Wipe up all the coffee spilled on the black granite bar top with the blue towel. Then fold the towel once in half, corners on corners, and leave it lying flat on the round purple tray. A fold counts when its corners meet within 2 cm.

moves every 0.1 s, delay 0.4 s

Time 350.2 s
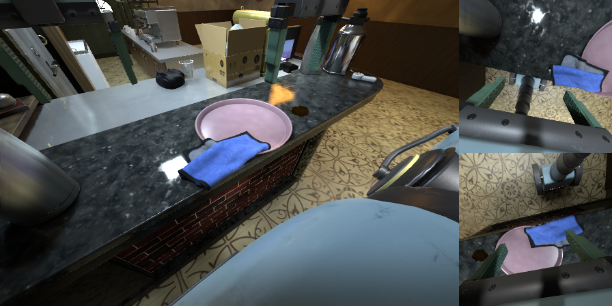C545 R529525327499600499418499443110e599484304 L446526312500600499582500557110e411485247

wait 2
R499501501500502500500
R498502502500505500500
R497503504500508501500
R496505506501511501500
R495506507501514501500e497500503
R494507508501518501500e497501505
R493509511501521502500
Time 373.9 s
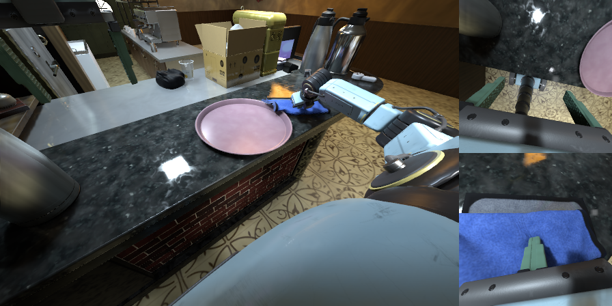C545 R584595420515576563596472510000e604555318 L446526312500600499582500557110e411486248

R524502487499500500500e509512481
R525502502
R515502515
R505501521
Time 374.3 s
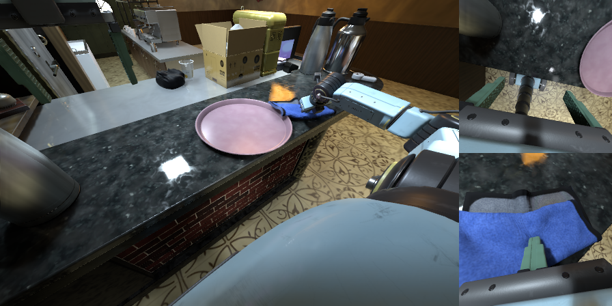C545 R592595409515576563596473510000e613554306 L446526312500600499582500557110e411485248

R501501515
hold
hold
R501501500
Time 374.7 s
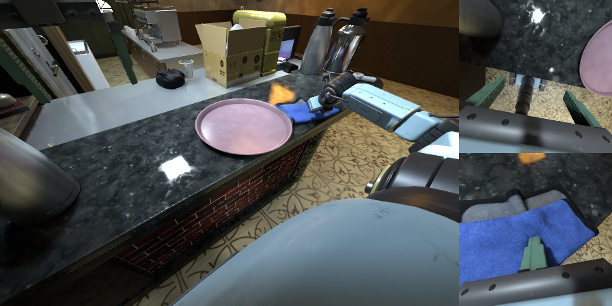C545 R598595413515577562596473511000e613550308 L446526312500600500582500557110e411485248

R500502502
R496502507e495497508
R493501513e490502512
R491501517e485511515
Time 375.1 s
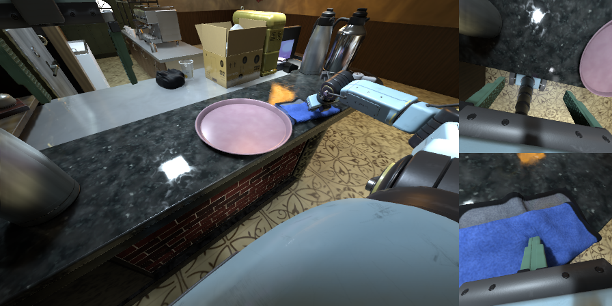C545 R598595415515577562596473511000e613548310 L446526312500600500582500557110e411485248

R488502520e479521517
R484502524
R481502526500500500500
R480502527
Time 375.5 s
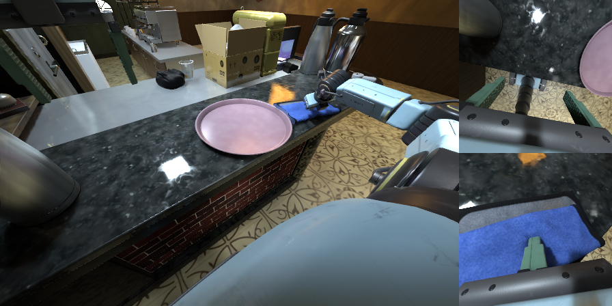C545 R595595420515577562596473511000e609549314 L446526312500600500582500557110e411485248

R487503527
R498503525
R510502517
R519503507
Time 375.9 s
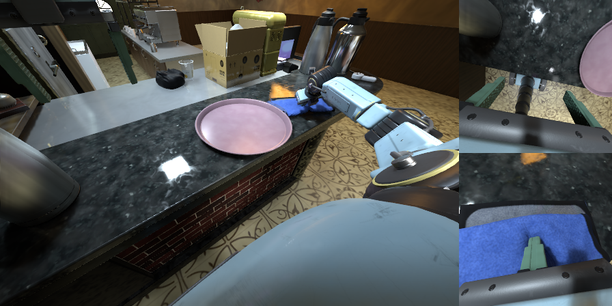C545 R588595430515577562596472511000e596558323 L446526312500600500582500557110e411485248

R523503494
R523502481e527502481
R522502473e535499475
R521502471e537491473
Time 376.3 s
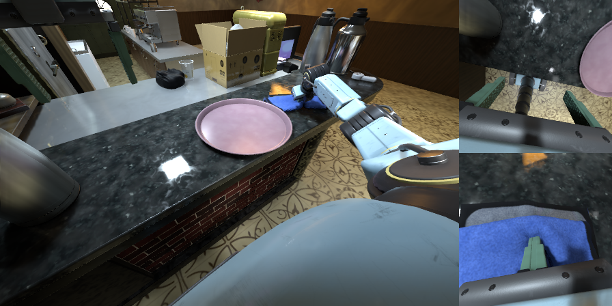C545 R591595438515576563595472511000e588557329 L446526312500600500582500557110e411485248

R519501472e534485474
R516501474e528488475
R514502477e520498478
R513502479e514506480
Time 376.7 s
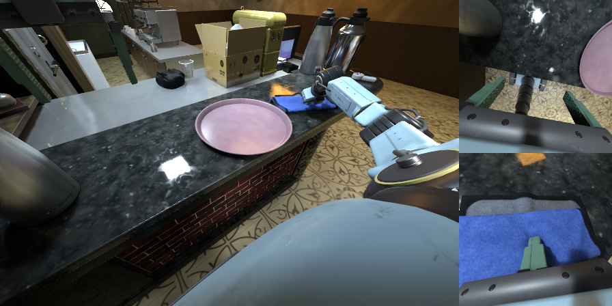C545 R600595428515576563595472510000e601556319 L446526312500600499582500557110e411485248

R511500483e510507484
R507495491e506501491
R503489497
R500482499
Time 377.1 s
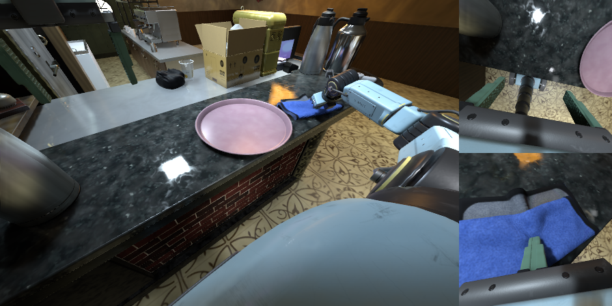C545 R606595418515576563596472510000e611554310 L446526312500600499582500557110e411485248

R499480499
R500483500
R500489500
R500495500
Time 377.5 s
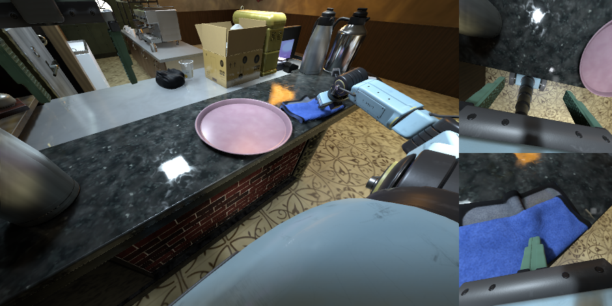C545 R608590415515577562596473510000e612553308 L446526312500600499582500557110e411485247

hold
hold
R494500504499500502510
R487500508498500504525
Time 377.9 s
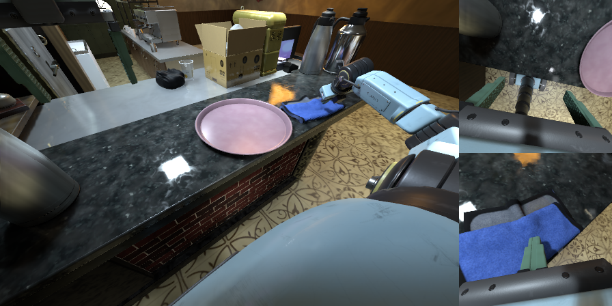C545 R608585415515577562596472510000e612552308 L446526312500600499582500557110e411485248

R484499509498500504500e497477511
R484499508498500504500e496477511
R487499508499500504500e495485509
R489499508499501504500e492499510
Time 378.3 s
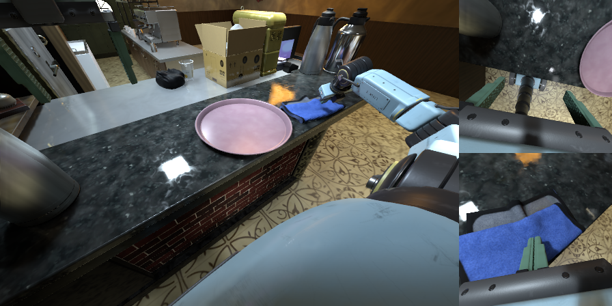C545 R605585417513578561596475511014e612548311 L446526312500600499582500557110e411485248

R487501508498501504520e488513511
R481501510497500505500e480525515
R474501514496500507500e471527521
R469501517496501509513e465520526
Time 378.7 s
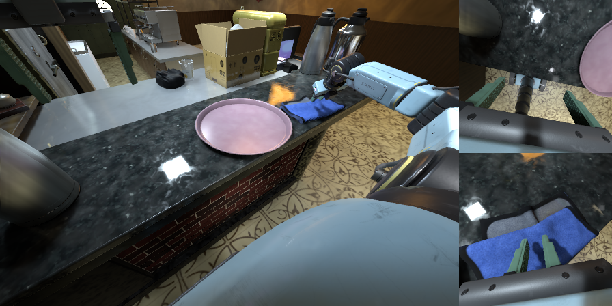C545 R599585421509580559598481510025e609542315 L446526312500600500582500557110e411485248

R465503520496501508500
R464508520497501507500
R469515517498500505500
R479519512499500503500
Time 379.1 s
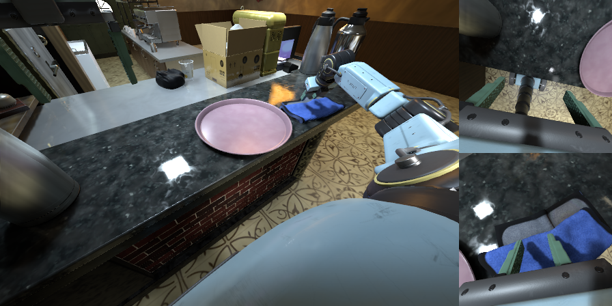C545 R588585427501584555599492511057e598552324 L446526312500600499582500557110e411485248

R489519506
R497517502500500500503
R500513501
R500508500
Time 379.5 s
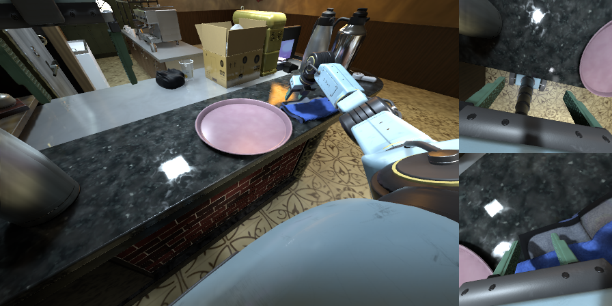C545 R575591434495586551599500511058e584555332 L446526312500600500582500557110e411485247

R500504500
hold
hold
hold
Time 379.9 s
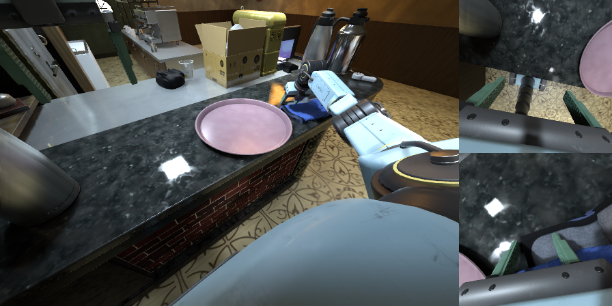C545 R574596435495586551599500511061e582557332 L446526312500600500582500557110e411485248

R501503500
hold
hold
R500503500500501501484
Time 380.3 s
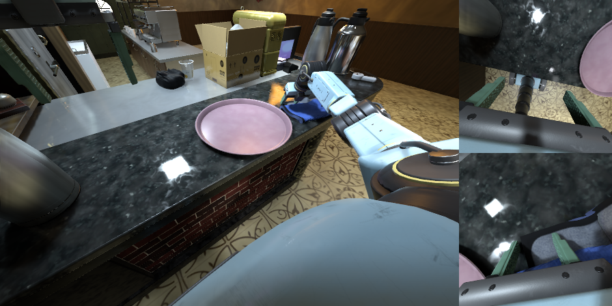C545 R574596435495586552599499511061e582557332 L446526312500600500582500557110e411485248

R500503500500502501469
hold
R500503500499501502490
R499503500499500501490
